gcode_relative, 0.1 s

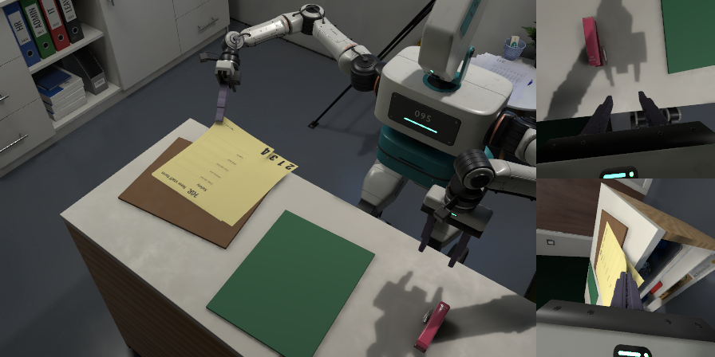R 414 -525 33, 75 43 -50, -43 -25 -87, 2. L 489 229 78, 7 0 -100, 5 -100 0, 60. Base. Camera 1230 355 1026, -52 -44 -73, -63 77 -1

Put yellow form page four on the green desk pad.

T1 G91 G1 X0.0 Y0.0 Z0.0 A0.0 B0.0 C0.0 S11.6
